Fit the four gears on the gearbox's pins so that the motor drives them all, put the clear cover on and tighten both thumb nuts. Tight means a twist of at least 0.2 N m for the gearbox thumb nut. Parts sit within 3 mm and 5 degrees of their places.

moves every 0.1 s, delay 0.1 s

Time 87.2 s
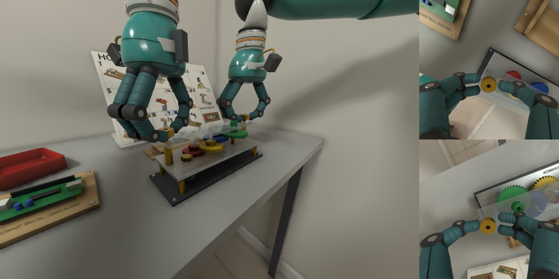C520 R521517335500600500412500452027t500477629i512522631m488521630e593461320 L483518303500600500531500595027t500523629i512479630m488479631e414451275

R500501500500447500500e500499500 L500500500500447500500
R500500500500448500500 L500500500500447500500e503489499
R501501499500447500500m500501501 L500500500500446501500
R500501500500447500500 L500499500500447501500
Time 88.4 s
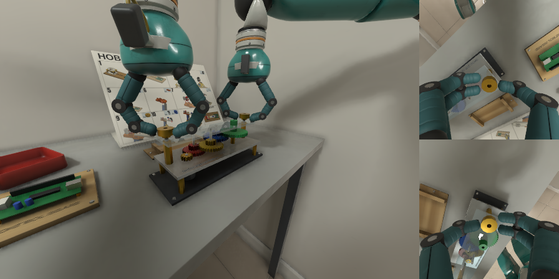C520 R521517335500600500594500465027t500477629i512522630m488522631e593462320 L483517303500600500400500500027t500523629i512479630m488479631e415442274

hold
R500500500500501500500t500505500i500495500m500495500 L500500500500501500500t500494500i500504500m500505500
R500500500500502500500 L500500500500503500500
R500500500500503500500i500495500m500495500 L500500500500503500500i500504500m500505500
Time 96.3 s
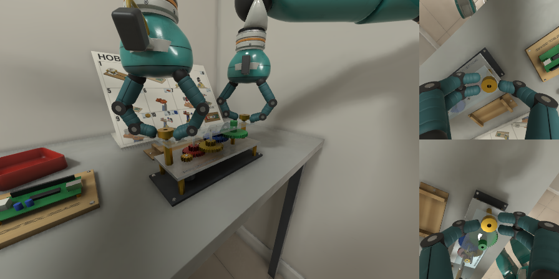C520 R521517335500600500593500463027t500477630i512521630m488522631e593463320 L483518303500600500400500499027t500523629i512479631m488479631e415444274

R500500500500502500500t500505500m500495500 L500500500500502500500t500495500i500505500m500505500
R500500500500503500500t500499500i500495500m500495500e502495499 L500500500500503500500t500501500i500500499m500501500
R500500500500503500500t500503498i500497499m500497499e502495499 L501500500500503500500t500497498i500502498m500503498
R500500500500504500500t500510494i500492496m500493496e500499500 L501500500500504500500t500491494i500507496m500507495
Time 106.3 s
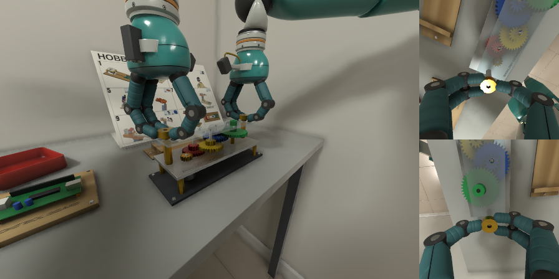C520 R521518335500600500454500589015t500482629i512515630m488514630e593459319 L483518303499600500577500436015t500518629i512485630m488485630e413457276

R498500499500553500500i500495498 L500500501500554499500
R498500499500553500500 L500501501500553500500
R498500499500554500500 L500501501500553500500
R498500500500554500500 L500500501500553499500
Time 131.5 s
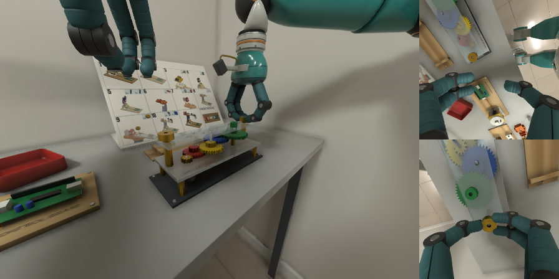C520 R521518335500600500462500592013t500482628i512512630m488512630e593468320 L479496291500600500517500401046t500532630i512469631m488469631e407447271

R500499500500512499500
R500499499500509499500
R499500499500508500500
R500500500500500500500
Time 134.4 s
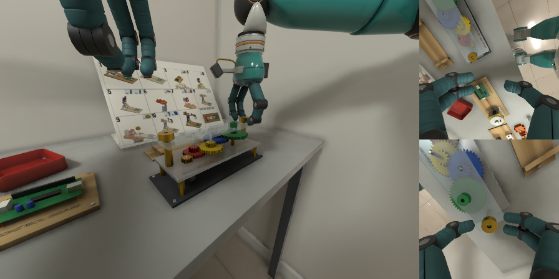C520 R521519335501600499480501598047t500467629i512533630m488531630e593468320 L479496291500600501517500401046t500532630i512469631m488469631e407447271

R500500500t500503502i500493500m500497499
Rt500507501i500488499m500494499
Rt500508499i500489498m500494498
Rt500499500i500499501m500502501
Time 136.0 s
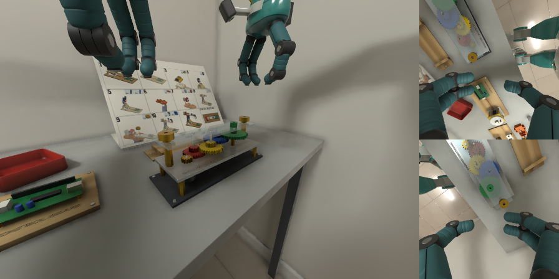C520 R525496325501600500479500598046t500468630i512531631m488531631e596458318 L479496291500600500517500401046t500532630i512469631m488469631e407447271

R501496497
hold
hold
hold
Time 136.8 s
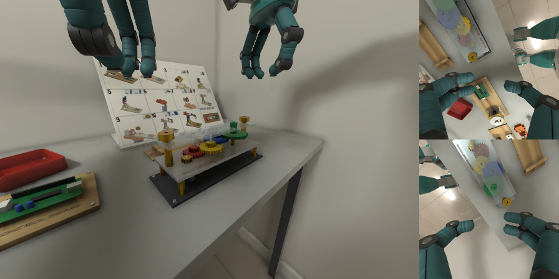C520 R526494323501600500479500598046t500468630i512531631m488531631e596457317 L479496291500600501517500401046t500532630i512469631m488469631e407447271

hold
hold
hold
hold
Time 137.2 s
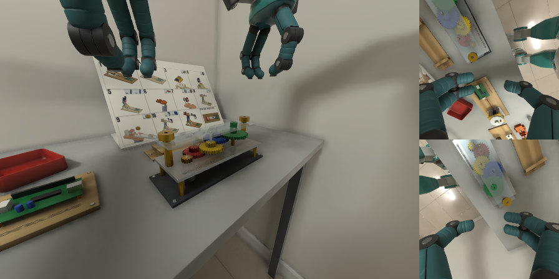C520 R526494323501600500479500598046t500468630i512531631m488531631e596457317 L479496291500600501517500401046t500532630i512469631m488469631e407447271

done
